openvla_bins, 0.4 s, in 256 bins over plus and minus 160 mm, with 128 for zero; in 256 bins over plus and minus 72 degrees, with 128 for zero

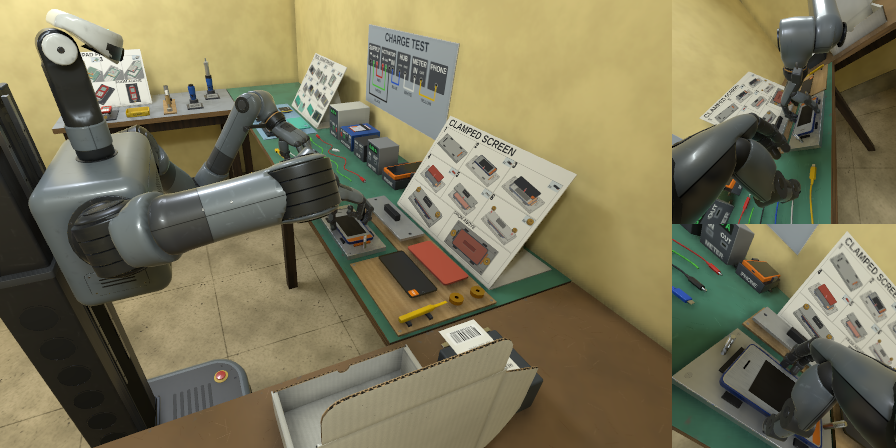R 35 -6 1043, 4 85 53, 93 -22 29, 72, tips 16 3 123, 28 91 124, 6 92 124, -14 42 56. L -110 -173 1138, 22 85 48, -81 -12 57, 40, tips 17 -18 123, 26 -75 125, 6 -75 124, -13 -41 67. Base. Camera 1398, 0 -84 -55

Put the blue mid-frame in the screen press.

128 130 129 127 129 129 151 128 128 128 128 128 128 128 128 128 128 128 128 128 128 128 128 128 128 107 128 128 128 128 128 128 128 128 128 128 128 128 128 128 128
